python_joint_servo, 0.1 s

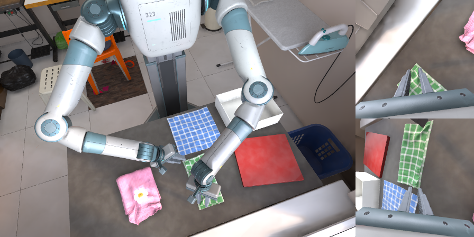R joints 61 40 -104 103 -102 35 -125, 481 -77 53, -4 55 -84, 6 -83 -55, 20. L joints 70 3 -105 59 68 -59 27, 701 -36 50, 21 -3 -98, -63 -77 -11, 26. Torso joints 809. Base. Camera 865 -131 1048, -53 9 -85, 27 96 -7
right.servo_j([1.061, 0.705, -1.811, 1.791, -1.772, 0.617, -2.186])
right.gripper.move(0.020)
left.servo_j([1.216, 0.046, -1.841, 1.037, 1.187, -1.027, 0.477])
left.gripper.move(0.026)
torso.move(0.809)
base.move(0.000, 0.000, 0.000)

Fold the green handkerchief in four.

right.servo_j([1.091, 0.726, -1.801, 1.820, -1.781, 0.655, -2.116])
left.servo_j([1.240, 0.084, -1.829, 1.092, 1.205, -1.039, 0.432])
